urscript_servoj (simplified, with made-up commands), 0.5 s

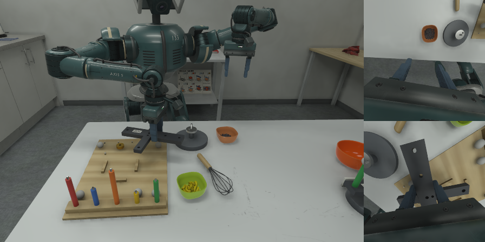R joints 93 33 -97 99 92 -85 10, 461 -119 855, 0 0 -100, 82 -57 0, 43. L joints 130 54 -109 115 -63 94 -150, 379 228 1020, -1 0 -100, -46 -89 0, 64. Torso joints 302. Base. Camera 1106 -262 1265, -83 30 -48, 34 94 1
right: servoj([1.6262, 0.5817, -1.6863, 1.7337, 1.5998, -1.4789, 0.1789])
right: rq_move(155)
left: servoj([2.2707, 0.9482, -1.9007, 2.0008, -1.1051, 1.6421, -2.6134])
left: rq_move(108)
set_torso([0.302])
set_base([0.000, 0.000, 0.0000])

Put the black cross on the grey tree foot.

right: servoj([1.6659, 0.2510, -1.6446, 1.6455, 1.6559, -1.5096, 0.8677])
right: rq_move(186)
